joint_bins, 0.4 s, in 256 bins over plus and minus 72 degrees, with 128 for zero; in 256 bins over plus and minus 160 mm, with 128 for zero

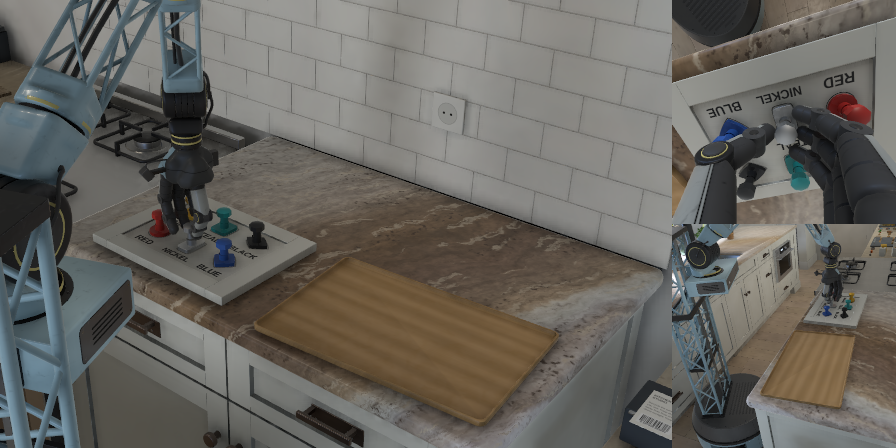R joints 11 47 19 106 -26 32 -25, 704 43 985, 0 0 -100, 64 77 0, 27, tips 0 -24 175, 30 18 177, 0 27 179, -30 19 176. Torso joints 679. Camera -864 -718 1913, 85 25 -47, 29 -96 2

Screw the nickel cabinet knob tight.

113 126 109 128 154 125 187 21 128 128 128 128 128 128 128 128 128 128 128 128 128
